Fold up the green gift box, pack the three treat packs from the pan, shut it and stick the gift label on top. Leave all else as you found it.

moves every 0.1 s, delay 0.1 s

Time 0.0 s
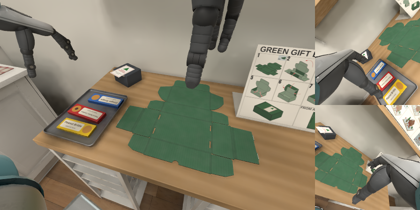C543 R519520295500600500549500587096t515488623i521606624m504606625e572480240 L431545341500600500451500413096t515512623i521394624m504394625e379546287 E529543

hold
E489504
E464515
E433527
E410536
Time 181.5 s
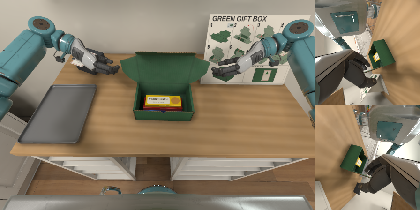C554 R560587356435557550439501420040t515519624i521575626m504574625e606570285 L460588360569557545445500584040t515480624i521425625m504425625e403564292 E500554

R476500498 L522500496500499500500e501502500
R478501500 L521500499
R479500501 L521500500
R480500501500500500500 L519500500
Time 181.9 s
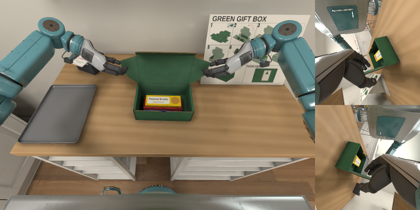C554 R551588356435557550439500421040t515519624i521575626m504574625e604573286 L469588359568557545444500583040t515480624i521425625m504425625e405565293 E500554

R487500501 L512500499
L504500499
hold
hold
Rt500506500i500494500m500495500 Lt500494500i500504500m500504500
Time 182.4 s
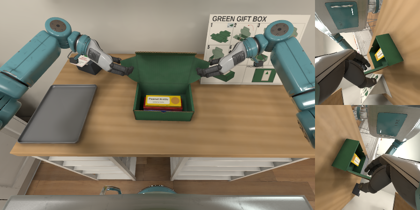C554 R547588356435558550439500421040t515519624i521575626m504574625e602573287 L473588359568557545444500583040t515480624i521425625m504425625e406566293 E500554

hold
Rt500505500i500494500m500495500 Lt500494500i500504500m500504500
Rt500504500i500494500m500495500 Lt500495500i500504500m500504500
Rt500504500i500494500m500495500 Lt500496500m500504500
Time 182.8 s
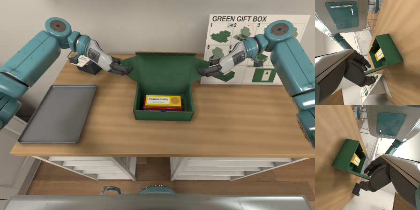C554 R547588356435557550439500421027t515526624i521567626m504568625e602573287 L472588359568557545444500583028t515473624i521431625m504430625e406566293 E500554

Rt500504500i500494500m500495500 Lt500496500i500504500m500504500
Rt500504500i500494500m500495500 Lt500496500i500503500m500504500
Rt500504500i500494500m500495500 Lt500496500i500504500m500504500
Rt500505500i500493500m500494500 Lt500496500i500504500m500504500
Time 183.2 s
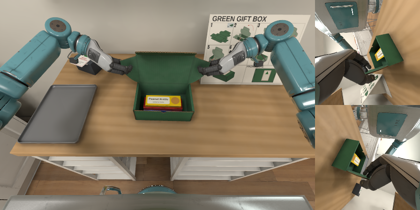C554 R547588356435557550439500421015t516530625i521559626m504562626e602573287 L472588359568557546444500583018t515469624i521435625m504436625e406566293 E500554

Rt500505500i500493500m500497500 Lt500496500i500504500m500504500
Rt499503500i500493499m500500499 Lt500496500i500504500m500504500
Rt501513496i499491496m500494497 Lt500501500i500504500m500504500
Rt503526489i499484492m501489495 Li500504500m501500500
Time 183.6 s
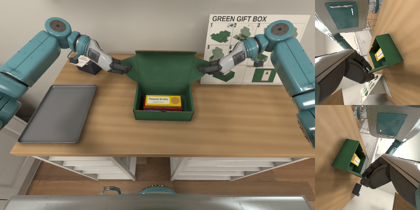C554 R547588356435558550439500421006t515535624i521552625m504560625e602573287 L472588359568557545445500583011t516466625i521440625m504439625e406566293 E500554

Rt504535482i498479488m501486494 Li500504501
Rt504531484 Li500504500m500498500
Rt502525488i495484491m500489495 Li500506500
Rt503521491i497486493m500492497 Lt500498500i500503500m499500500
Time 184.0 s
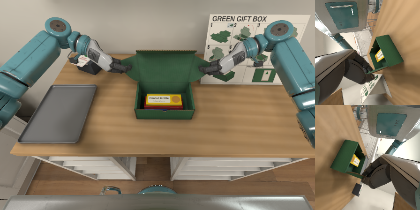C554 R547588356435558550439500420000t515539623i521551624m505556624e602573287 L472588359568557545445500583011t515468625i521445626m504438625e406566293 E500554

Ri498485493 Lt501484495i499509496m500505498
Rt504524489i497483492m500491496 Lt503471488i499517491m501510496
Rt503521490i494486493m500492496 Lt504465482i498522488m501512495
R498500497499505498500 L501499497499496501500t505469483i500522487
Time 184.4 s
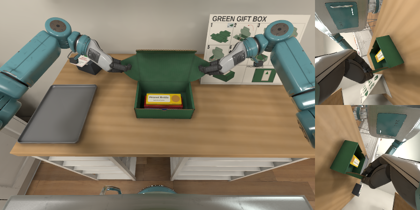C554 R547588356435557550439500420000t515538623i522550624m504556625e602573287 L472588359568557545445500583000t514461623i517449624m504443624e406566293 E500554

R495500491497511496500e515504486 L504499491496490504500t506469484i502523488
R494499486495515495500t505525488i496484491m500492496 L505499486495485506500m500509496
R493499485495517495500t504522491i496486493m500494498 L507498484495483506500i498522488
R492499487495516495500 L508499486495483505500
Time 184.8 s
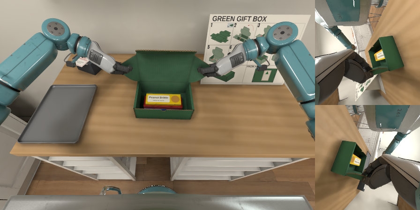C554 R546588352450565558425500434000t516538623i523549624m504554624e609575280 L474588354554565553430500571000t515460623i520449624m504445623e399566288 E500554

R490499490495514497500 L509499489495485504500
R489500492496513498500t504524489i496485492 L509499491496487503500e491494495
R489500492496513498500t504528487i496482490m500494497 L510500492496487503500e493493497
R487500493496512498500t505531484i496480488 L512500492496488502500i498523487m500505498e496495499
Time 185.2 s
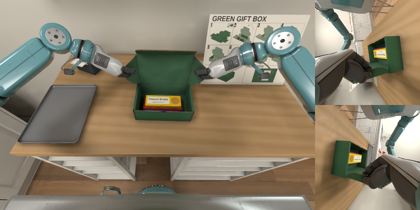C554 R542588348465570562413500451000t516538623i522550624m504553624e612576276 L477588350539571559416500555000t516460623i521449625m504447623e394564285 E500554

R484501494497511499500t505532483i497478487m501494496 L515501493497489501500
R482502495498511499500t505531484m501494497 L518502493498490501500
R481502495498510499500t504530484i498476486 L520502494498490502500
R484506493500508500500 L516505492500492500500i498525485m500502498
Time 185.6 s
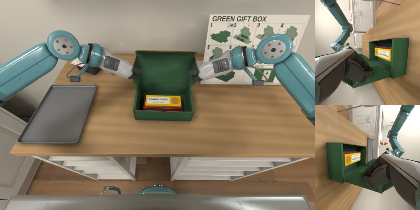C554 R536588346477573564406500466000t518540622i521552625m504550623e612577276 L483588348527573562408500540000t518459622i521447625m504448622e395563286 E500554

R491510488505503502500i498474485m500497498 L508510487505496498500
R497514483509500503500 L501515482509500496500t500472485i498527484m500501499
R499516483511499503500t502528485i498473484m500498499 L500516482510501496500
R499519483512499504500 L500518483511501495500
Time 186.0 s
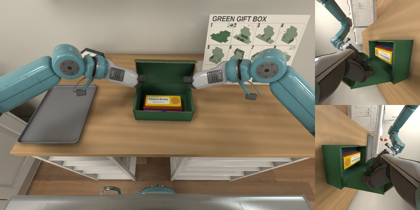C554 R534591340477564574405501470000t518541622i521553625m504550622e615581267 L484591342528564572407500536000t519458622i521446625m504448621e390567280 E500554

R499522483514499505500 L500522482514501494500t499473486i498528484m500501500
R500525483516499506500 L500525483516501494500
R499528484517498506500 L500528484516501494500
R501527487514499504500 L499527487513501495500
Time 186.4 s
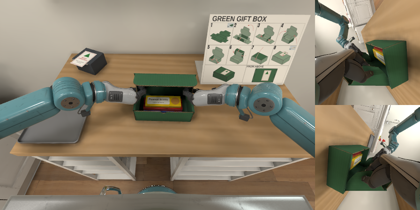C554 R534599334472542586405500469000t518541622i521553625m504551623e619585251 L484599336533543584407500536000t518458622i521446625m504447622e386575267 E500554

R503523491508500502500t501527486i498472484 L498523491508501497500
R502517496 L498516495
hold
L501505499
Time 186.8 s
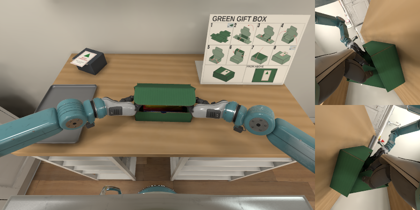C554 R535605332472534590405500470000t516542622i520553625m504552623e621585246 L483605334535535587407501537000t516458622i521446625m504447623e385577263 E500554

R500505500
Lt500474487m501504499
R500504500t502520491i499478489m500497499
Rt501507497i500492497m500499499
R500504499t500499500i500501500m500501500
Rt500499500i500501500m500501500
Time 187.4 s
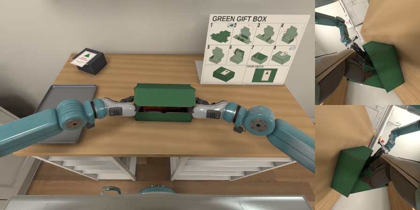C554 R535605332471534589405500470000t516540622i521554626m504553623e621585246 L483605333535535587407501537000t516458622i521446625m505447623e385577263 E500554

R500503500t500499500i500502500m500502500
Rt501499500i500502500m500503500
Rt501495500i500507499m500506500
Rt500486501i500513500m500512501
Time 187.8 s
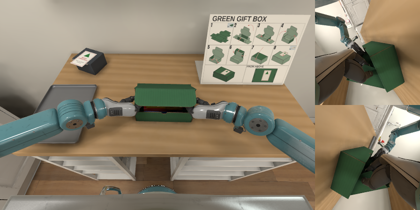C554 R535606331471535589405500469006t516536622i520557625m504557623e621585246 L483605333535535587407501537000t516458622i521447625m505447623e385577263 E500554

Rt500478501i500517500m500517502
Rt500473500i500518500m500518501
Rt500479500i500517500m500519501 Lt500475487i498528483m500505497
Rt499492500
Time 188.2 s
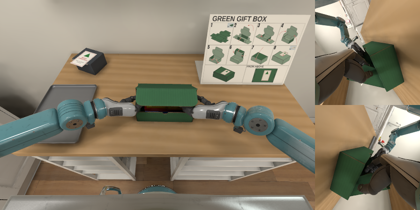C554 R535606331471536589405500469056t516508624i521580625m504579625e621585246 L484605333535535587407501537000t516458622i521447625m505446623e385577263 E500554

Rt499500501
hold
hold
hold
R500500499
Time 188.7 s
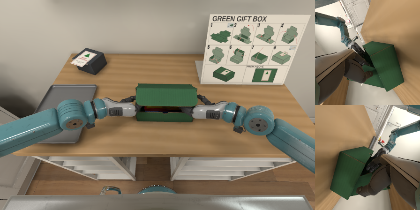C554 R535606332471535589405500469062t515508624i521585625m504585625e621585246 L484605333535535587407501537000t516458622i521447625m504446623e385577263 E500554

hold
R501500497
R502500487
R505499476
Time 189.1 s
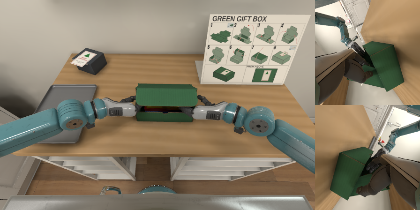C554 R535606329471536589405500469062t515508624i521585625m504585625e622585244 L484605333535535587407501537000t516458622i521447625m504446623e385577263 E500554

R508497472498501500500
R511495475494504501500
R517491483487509503500
R523487491480513504500
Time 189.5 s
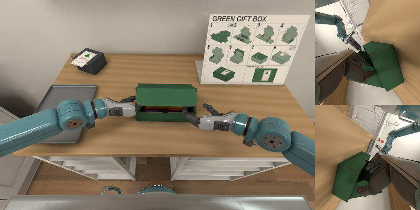C554 R540604319476544587403496476062t515508624i521585625m504585625e626580235 L484605333535535587407501537000t516458622i521447625m504446623e385577263 E500554

R525484496477515505500e503496490 Lt500476488i498529482
R523484498477516505500
R516483501477517504500
R510480505477518503500
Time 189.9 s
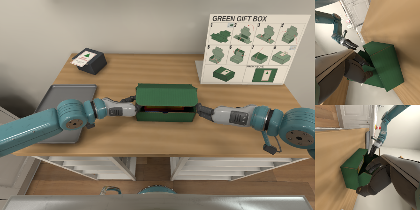C554 R550598317491570571401485501062t515508624i521585625m504585625e627579234 L484605333535535587407501537000t516458622i521447625m504446623e385577263 E500554

R502478508478519503500
R496476510478519503500
R492476512478520502500
R491476513479520501500
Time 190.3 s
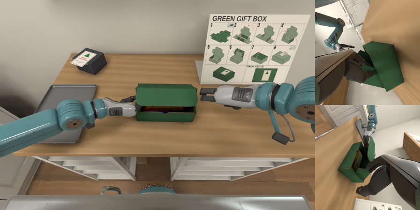C554 R550589320504589546407487534062t515508624i521585625m504585625e620582254 L484605333535535587407501537000t516458622i521447625m504446623e385577263 E500554

R490477512480520502500
R488479511482521503500
R483483509485522503500
R478486507487524503500e474484540
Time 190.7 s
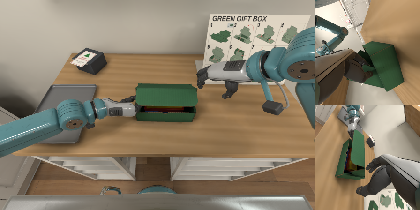C554 R544580323511598518422497562062t515508624i521585625m504585625e608579277 L484605333535535587407501537000t516458622i521447625m504446623e385577263 E500554

R474490505490526504500e481476535
R471492503493527504500e483472532
R469494502495528504500e479471531
R468494503495528504500e475470530
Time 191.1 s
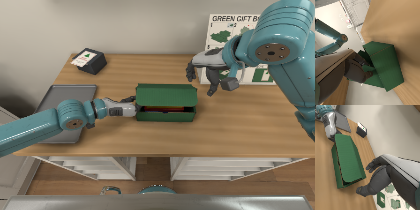C554 R534577324510599503447502585062t515508624i521585625m504585625e602571289 L484605333535535587407501537000t516458622i521447625m504446623e385577263 E500554

R467495503495528504500e471469528
R468495502496527504500e469468525
R470498502496525504500e471472520 Lt500477489i498530482
R474502502496521504500e474477514
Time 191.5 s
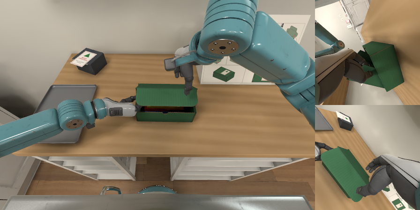C554 R519575325504600493489508599062t515508624i521585625m504585625e587555303 L484604333535535587407501537000t516458622i521447625m504446623e385577263 E500554

R479509501498514503500e482485508
R484517500499507501500e489492504
R487522501500503501500e494496502
R489522501500501501500e497497501
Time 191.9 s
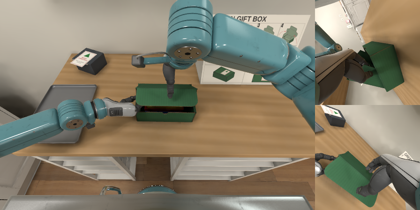C554 R511581325500600490503510599062t515508624i521585625m504585625e581551305 L484605333535535587407501537000t516458622i521447625m504446623e385577263 E500554

R494514500e499499501
R498505500
R500501500
hold
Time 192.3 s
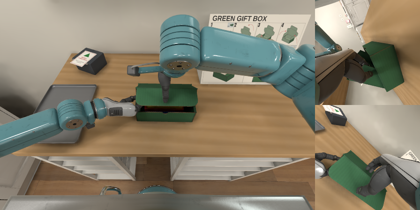C554 R509585325500600490503510599062t515508624i521585625m504585625e580550305 L484604333535535587407501537000t516458622i521447625m504446623e385577263 E500554

hold
Lt500488495i499516492m500502499
Lt501500500i500501500m500501500
L499504500t500501500i500499500m500499500
Lt500501500i501499500m500498500
Lt500501500i500498500m500498500
Lt500502500i500498500m500497500
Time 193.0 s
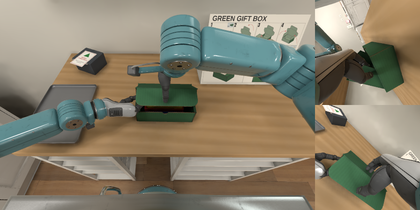C554 R509585325500600490503510599062t515508624i521585625m504585625e580550305 L484605333535536587407501537002t515461622i521444626m504444623e385577263 E500554

Lt500510501i500489499m500491501
L500500501t500517501i500484499m500485501
Lt500520501i500481500m500483501
Lt500520501i500482501m500481501
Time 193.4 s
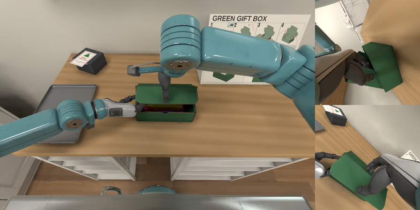C554 R509585325500600490503510599062t515508624i521585625m504586625e580550305 L484605333535536586407500537027t515473624i521431625m504432624e385577263 E500554

Lt500519501i501483501m500481501
Lt500518500i501484500m500481500
Lt500512500m500489500
hold
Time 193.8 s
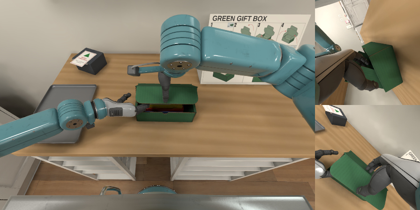C554 R509585325500600490503510599062t515508624i521585625m504586625e580550305 L483605333535536587407500537073t515497624i521409626m504408625e385577263 E500554

Li500498500
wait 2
L500500499
hold
L500500499
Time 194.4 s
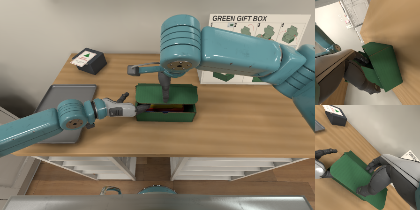C554 R509585325500600490503510599063t515508624i521585625m504586625e580550305 L484605333535536586407500537080t515501624i521406626m504406625e385577263 E500554

Rm501499500 L499500493
L497499482
L494498474499499500500
L491496472497498499500
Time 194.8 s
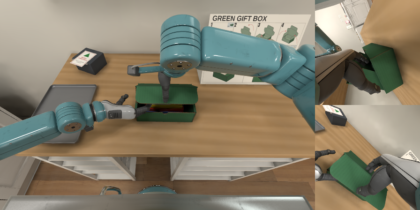C554 R509585325500599490503510599063t515508624i521585625m505585625e580550305 L483605328535536586407500537080t515501624i521406626m504406625e383578257 E500554

Rm500499499 L487493478492494498500
L481489488484490498500
L476487496478487498500
Rm499500500 L475486501477485497500
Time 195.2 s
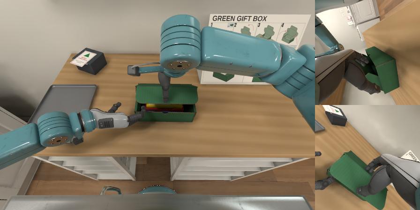C554 R509585325500600490503510599062t515508624i521585625m505585625e580550305 L476602320527550582404508526080t515501624i521406626m504406625e379576250 E500554

L477487509476486498500
L480488519476489500500
L485490534475493502500
Rm500500501 L490492547474496504500
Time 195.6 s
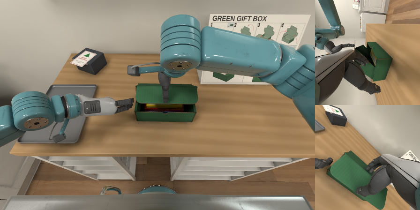C554 R509585325500600490503510599063t515508624i521585625m504585625e580550305 L466598325513576564401514504080t515501624i521406626m504406625e379571258 E500554

L493492555474499505500
L495493556474500505500
L498494554476500505500
L502496549479500505500
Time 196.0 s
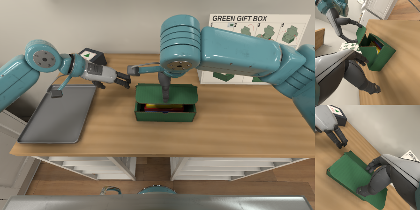C554 R509585325500600490503510599063t515508624i521585625m504586626e580550305 L463595346507595531400508498080t515501624i521406626m504406625e395569284 E500554

L508499544481500504500
L518503536485500504500
L530507528489499503500
Rm501499499 L543511518493499503500
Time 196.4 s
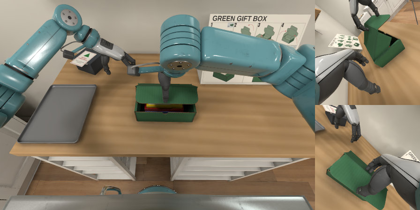C554 R509585325500600490503510599063t515508624i521585625m504586626e580550305 L468595362502600505400502498080t515501624i521406626m504406625e418560301 E500554

L552514509497499502500
L557516504
L556517502
L545519499
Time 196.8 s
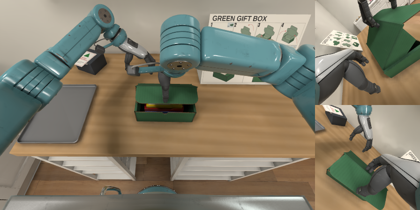C554 R509585325500600490503510599063t515508625i521585625m505585625e580550305 L491601366500600499400500497080t515501624i521406626m504406625e438559306 E500554

L531521497
Rm499500501 L515521495
L505518493
L500511490
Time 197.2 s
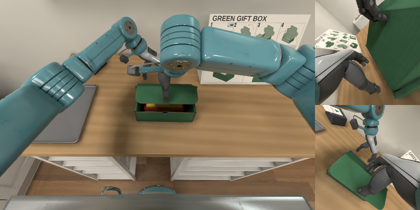C554 R509585325500600490503510599063t515508625i521585625m504585625e580550305 L502609364500600500400500497080t515501624i521406626m504406625e444563304 E500554

L499505488
hold
L500500497
hold
